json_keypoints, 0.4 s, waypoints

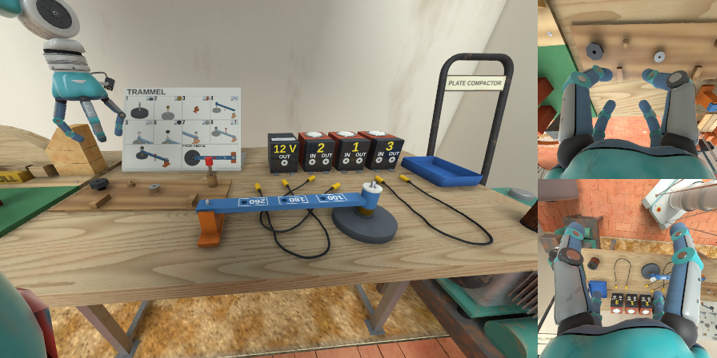R 421 -268 415, 0 0 -100, 0 100 0, 126, tips 0 -73 123, 72 0 123, 0 72 123, -72 0 123. L 259 630 172, -1 0 -100, 99 -15 0, 56, tips 0 34 123, 34 0 123, 0 -35 123, -34 0 123. Base. Head 36 28. Camera 150 54 277, 71 52 -47, 59 -81 0
{"right": {"points": [421.4, -268.6, 535.2, 421.3, -341.5, 415.1, 421.2, -195.4, 415.3], "thumb": [0.0, -72.6, 123.2], "index": [72.4, 0.0, 123.3], "middle": [0.0, 72.4, 123.3], "ring": [-72.4, 0.0, 123.3]}, "left": {"points": [259.2, 630.2, 292.0, 295.9, 623.8, 171.9, 221.2, 635.5, 172.2], "thumb": [0.0, 34.4, 122.8], "index": [34.5, 0.0, 123.0], "middle": [0.0, -34.7, 123.1], "ring": [-34.3, 0.0, 122.9]}, "base": [0.0, 0.0, 0.000], "head": [0.627, 0.489]}

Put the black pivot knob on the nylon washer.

{"right": {"points": [421.7, -268.5, 535.2, 421.4, -341.4, 415.1, 421.4, -195.3, 415.4]}, "left": {"points": [229.0, 696.8, 227.2, 265.8, 700.9, 107.0, 191.2, 690.8, 107.4], "thumb": [0.0, 33.8, 122.7], "index": [34.6, 0.0, 122.9], "middle": [0.0, -34.3, 123.0], "ring": [-34.4, 0.0, 122.9]}}
